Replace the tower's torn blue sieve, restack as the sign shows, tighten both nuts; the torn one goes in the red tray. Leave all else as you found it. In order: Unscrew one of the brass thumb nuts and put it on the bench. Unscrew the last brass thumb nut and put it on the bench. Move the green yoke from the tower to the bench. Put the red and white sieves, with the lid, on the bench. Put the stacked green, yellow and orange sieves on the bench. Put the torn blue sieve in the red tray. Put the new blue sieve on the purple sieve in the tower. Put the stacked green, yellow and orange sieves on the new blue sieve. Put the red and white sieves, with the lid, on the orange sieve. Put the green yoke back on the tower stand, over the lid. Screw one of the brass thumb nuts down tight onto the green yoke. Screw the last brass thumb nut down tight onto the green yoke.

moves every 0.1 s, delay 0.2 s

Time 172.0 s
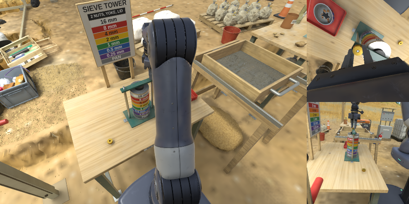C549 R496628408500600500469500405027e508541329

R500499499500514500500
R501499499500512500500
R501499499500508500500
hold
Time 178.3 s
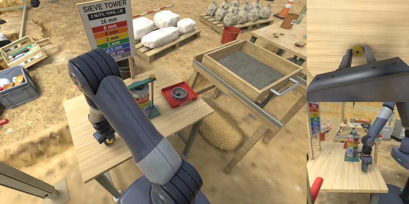C549 R439694348500600500567500575028e465557325

hold
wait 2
R502485502500493500500
R504470505500484500500
R507463508500476500500
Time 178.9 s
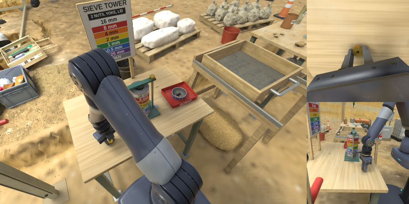C549 R439693348500600500565500576027e466556324

R508461511500471500500
R508460513499468500500
R508461514499467500500
R508461514500467500500
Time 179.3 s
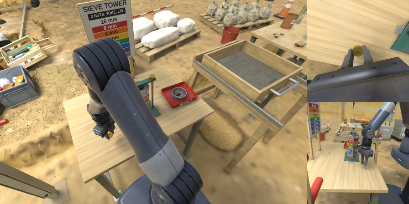C549 R442677352500600500533500594027e476546320

R509462513500468500500
R509462513500469500500
R509461513500468500500
R508461513500467500500
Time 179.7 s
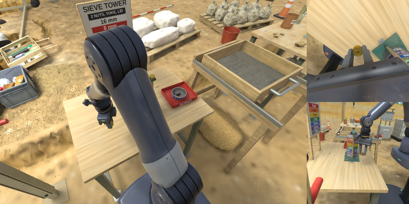C549 R445660358500600500484500599027e485539314

R508461514500467500500
R508462514500468500500
R509462514500468500500
R510465515500467500500
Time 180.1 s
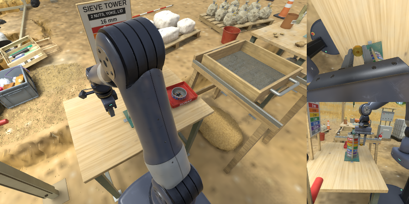C549 R448643364500600500439500579027e492534310

R511468517500467500500
R512474520500468500500
R514479523500468500500
R517484526500468500500
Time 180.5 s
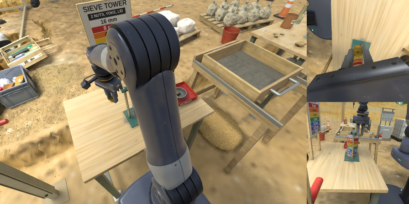C549 R453628371500600500409500541027e496533309

R518489528500469500500
R515495525500474500500
R513498521500479500500
R508499512500488500500
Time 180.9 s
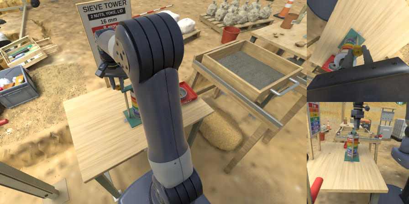C549 R459622383500600500400500495027e498534314

hold
hold
hold
hold
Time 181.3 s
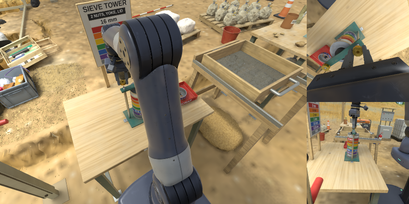C549 R462621387500600500402500480027e498535316

hold
R500500499
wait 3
R501504499
R502509500
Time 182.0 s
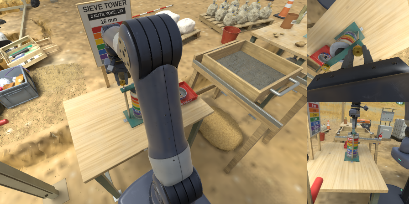C549 R462622387500600500402500480027e498535316

R501511500
R501510499
R501508499
R501507499
